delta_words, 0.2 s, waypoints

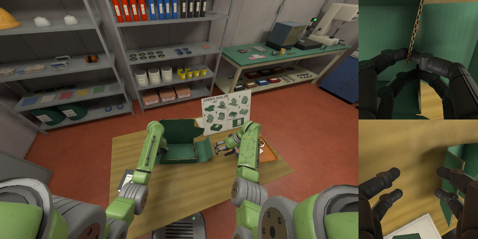R 272 724 353, -36 93 -2, -93 -36 -3, 51, tips 18 -33 146, 18 34 146, -18 33 146, -18 -33 147. L -125 762 379, 0 100 2, -100 0 -1, 0, tips 18 -6 138, 18 -19 143, -18 -5 146, -18 6 145. Base. Camera 814, 0 76 65, 100 0 0

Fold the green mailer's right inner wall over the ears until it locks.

R left 23 down 14 tipleft 1 close 1t500501500i500500500m500500500r500500500 L down 7 near 2 tipnear 1 open 1t500482485i500521491m500544463r500456464 B500500500
